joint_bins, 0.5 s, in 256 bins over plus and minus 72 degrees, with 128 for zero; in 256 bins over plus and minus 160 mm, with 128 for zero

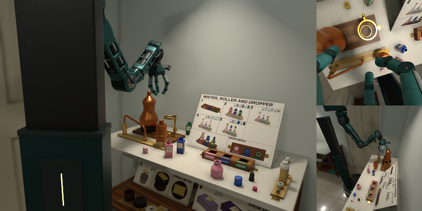R joints 33 27 106 20 -97 143, 487 -248 1078, 1 -16 -99, -99 -16 2, 60, tips 0 -70 152, 19 11 152, -19 11 152. Torso joints 811. Base. Camera -758 -288 1251, 98 3 -20, 4 -100 2

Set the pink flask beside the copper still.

144 100 152 119 140 107 102 128 128 128 128 128 128 128 128 128 128 128 128 128
